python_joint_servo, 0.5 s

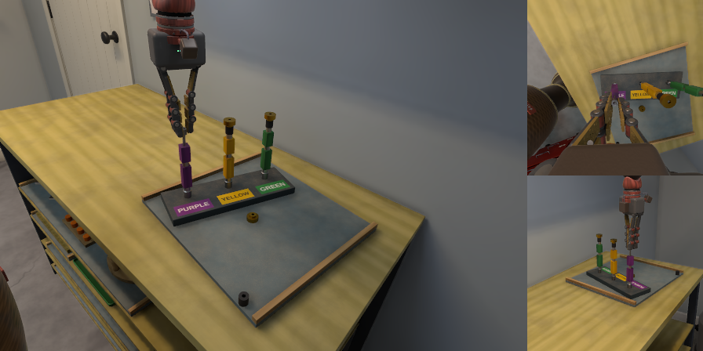R joints 12 5 41 90 0 44 -72, 550 -111 218, 1 0 -100, 87 -50 1, 11. Torso joints 322. Base. Camera 107 -547 496, 74 40 -54, 51 -85 8
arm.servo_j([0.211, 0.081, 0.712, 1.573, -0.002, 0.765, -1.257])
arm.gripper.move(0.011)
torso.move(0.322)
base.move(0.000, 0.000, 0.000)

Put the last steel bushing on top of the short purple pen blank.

arm.servo_j([0.210, 0.084, 0.721, 1.560, -0.002, 0.770, -1.255])
arm.gripper.move(0.009)
